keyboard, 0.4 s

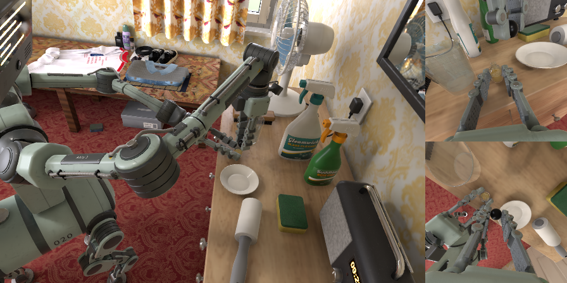R 129 505 571, 0 100 1, 35 1 -94, 23. L 122 589 613, 90 29 -33, -35 0 -94, 28. Camera 609, 6 67 74, 100 -9 0

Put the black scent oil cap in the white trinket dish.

R> a2 f30 s57 e3 x23 L> z14
